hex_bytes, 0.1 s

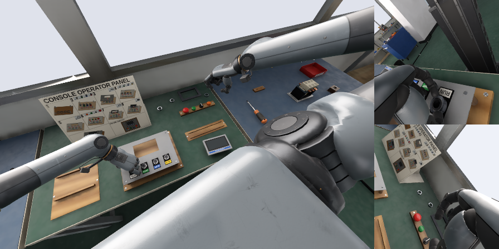R 132 425 457, 0 100 1, -84 0 54, 19, tips 17 22 108, 26 70 109, 6 44 75, -13 40 66. L -255 659 167, 2 100 0, -96 2 27, 13, tips 17 -26 108, 26 -66 109, 6 -45 63, -14 -43 57. Base. Head -33 57. Camera 715, 0 84 54, 100 0 0

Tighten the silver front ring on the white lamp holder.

800800800800800800CE88008008008008008008008008008008008007FC7F68027FB804ABFFFF7F484C82580D7B2834800800800800800800800800800800800
